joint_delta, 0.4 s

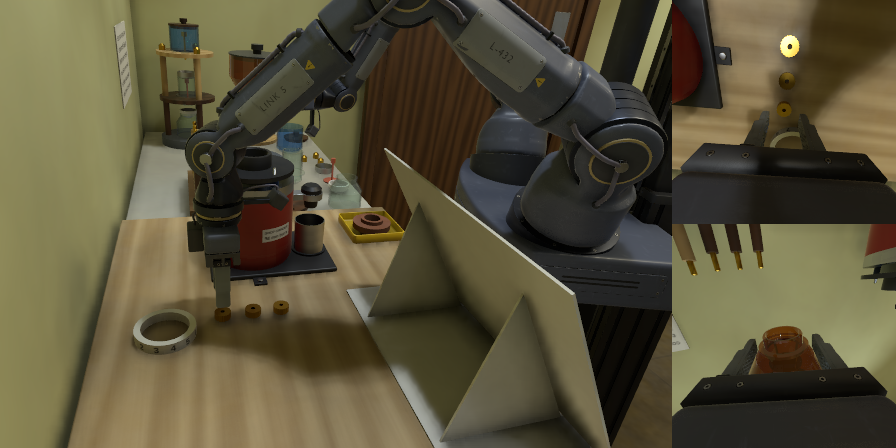R joints 18 44 -11 100 -67 -69 20, 620 -246 262, 82 57 0, -57 82 0, 79. L joints -6 62 -19 73 -6 46 21, 580 223 55, 0 0 -100, -33 94 1, 41. Torso joints 535. Base. Camera 406 836 470, 1 -91 -42, -100 -5 7

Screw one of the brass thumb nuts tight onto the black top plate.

R500500500499500500500498 L513525505498500468493500 B500500500
